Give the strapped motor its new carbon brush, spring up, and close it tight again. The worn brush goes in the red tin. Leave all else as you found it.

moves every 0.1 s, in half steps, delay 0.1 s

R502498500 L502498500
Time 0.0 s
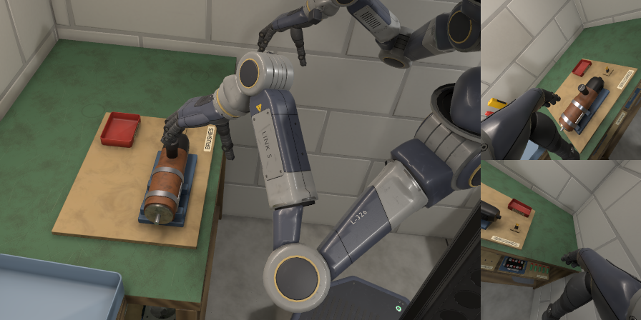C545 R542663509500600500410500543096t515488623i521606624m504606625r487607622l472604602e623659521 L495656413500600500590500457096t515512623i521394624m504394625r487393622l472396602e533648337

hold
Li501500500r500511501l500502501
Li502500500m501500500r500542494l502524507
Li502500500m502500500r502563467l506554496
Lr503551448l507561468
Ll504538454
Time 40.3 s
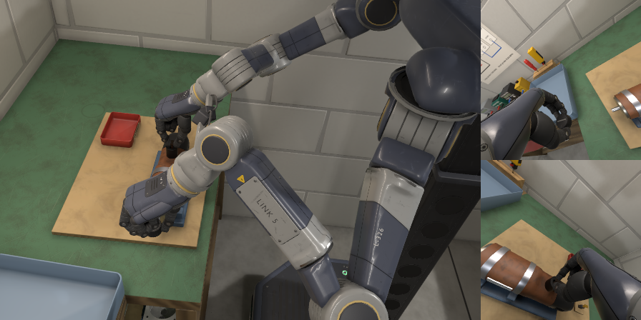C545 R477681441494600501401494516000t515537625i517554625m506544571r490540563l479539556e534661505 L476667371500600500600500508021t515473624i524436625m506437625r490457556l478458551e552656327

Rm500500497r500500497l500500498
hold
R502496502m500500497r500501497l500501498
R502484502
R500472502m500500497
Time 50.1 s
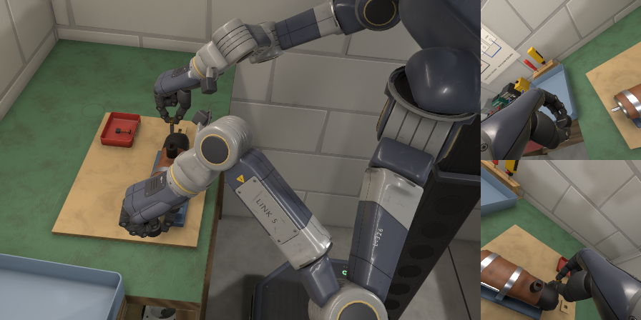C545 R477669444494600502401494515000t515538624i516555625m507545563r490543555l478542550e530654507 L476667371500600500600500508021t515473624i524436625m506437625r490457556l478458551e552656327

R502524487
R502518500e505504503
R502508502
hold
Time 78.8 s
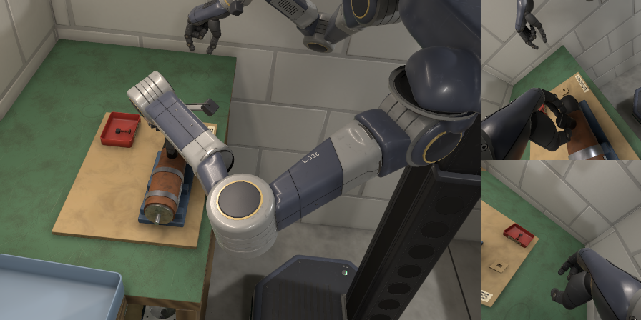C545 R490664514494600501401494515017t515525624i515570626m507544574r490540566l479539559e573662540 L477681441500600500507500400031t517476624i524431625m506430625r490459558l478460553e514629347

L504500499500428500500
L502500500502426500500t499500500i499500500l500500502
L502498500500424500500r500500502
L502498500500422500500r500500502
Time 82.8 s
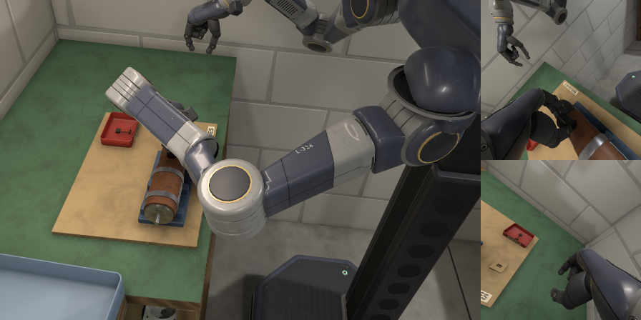C545 R489664515494600501401494515017t515525624i515570626m507544574r490540566l479539559e573662540 L477681441500600501457500410020t520471624i523435625m506437625r490457556l478458551e509629357

L506498497500534500500
L506498497500516500500t491471488m500509496
hold
hold
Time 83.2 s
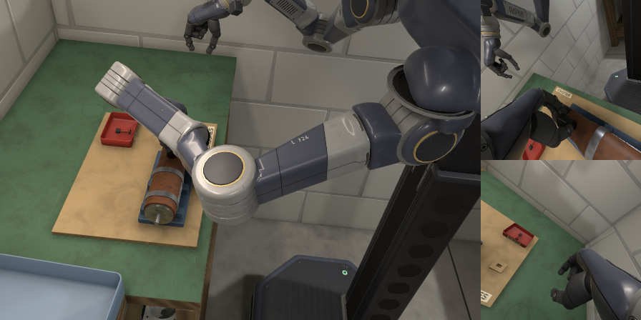C545 R489664515494600501401494515017t515525624i515570626m507544574r490540566l479539559e573662540 L477681441500600501444501417020t522471624i524436625m505437624r490457556l478458551e508629361

Lt496475491i498514495
L502496500498502500500t496488496i499506498m501505498
L502488500t500501500i500499500m500501500
L502480498t500502500i500498500m500499500
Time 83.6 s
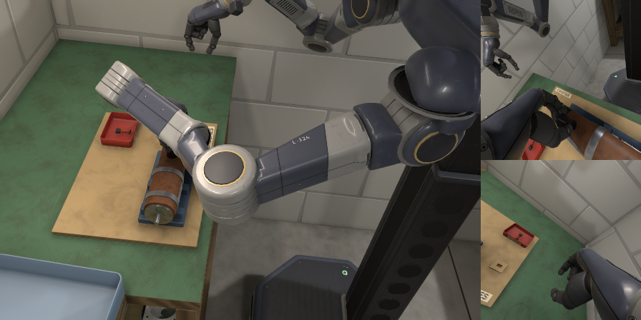C545 R489664515494600501401494515017t515525624i515570626m507544574r490540566l479539559e573662540 L477681441500600500444500417021t521471624i524435625m505436625r490457556l478458551e508629362

L504464497t500503500i500497500m500497500
L507452493t500502500i500497500m500496500e497474494
L517440481t498509500i500491500m500490500r500501502l500501501e500470480
L529432469t496516500i500484500m500483500r500502506l501502505e508470462
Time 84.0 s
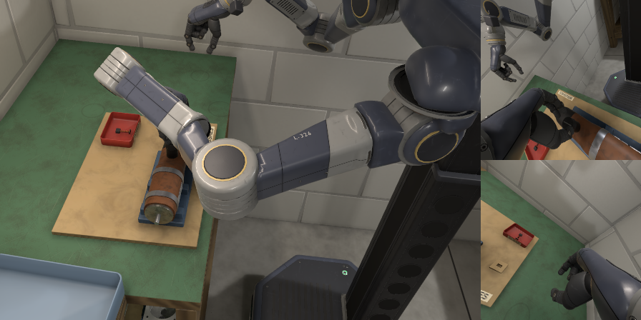C545 R490664515494600501401494515017t515525624i515570626m507544574r490540566l479539559e574662540 L478673440500600500444500417028t521475624i524432625m505432625r490457556l478458551e507625361

L538436461t495514500i500486500m501486500r500501504l500501504e514478453
L541448456t496509500m501491500r500503504l500501503e518480450
L536464463i500497500r500502504l501502503
L524476475l501502503
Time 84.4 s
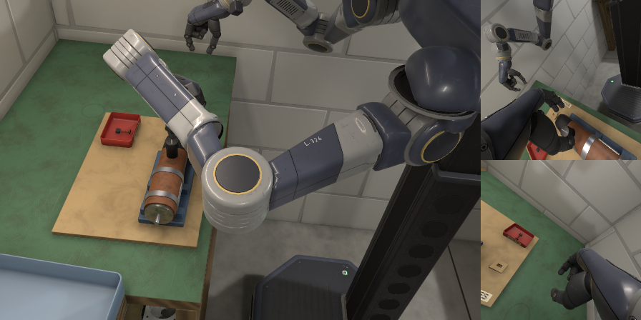C545 R490664515494600501401494515017t515525624i515570626m507544574r490540566l479539559e574662540 L486660432499600500444500417058t516490624i524417625m506417625r490460561l478460555e510620351

L512488490t499500500
L504496497t499500500r500500502l500500501
Ll500499501
Lr500499501
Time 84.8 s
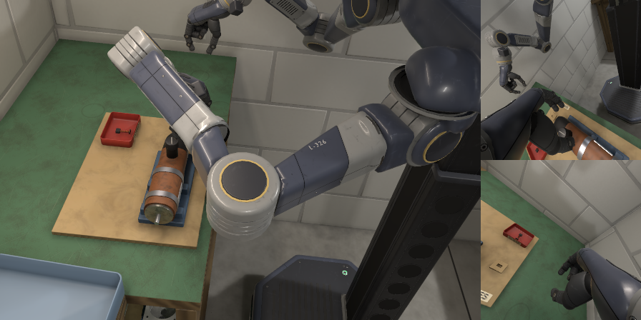C545 R489664515494600501401494515017t515525624i515570626m507544574r490540566l479539559e573662540 L488658430500600500444500417060t515491624i524416625m506416625r490461565l479462558e512619347

Lr500499501l500499501
hold
hold
L504500499
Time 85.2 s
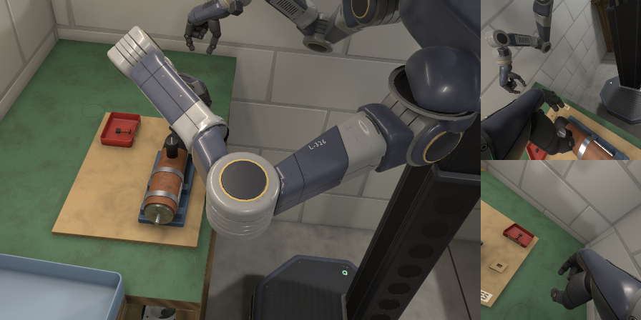C545 R490664515494600501401494515017t515525624i515570626m507544574r490540566l479539559e573662540 L488658430500600500444500417060t515491624i524416625m506416625r490460566l479461559e511619347

hold
hold
hold
hold
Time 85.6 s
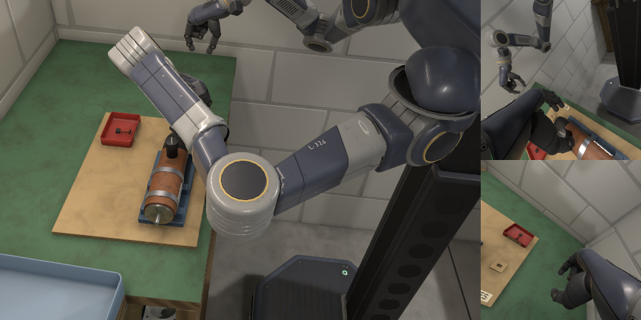C545 R489664515494600501401494515017t515525624i515570626m507544574r490540566l479539559e573662540 L488658430500600500444500417060t515491624i524416625m506416625r490460566l479461559e511619347

done
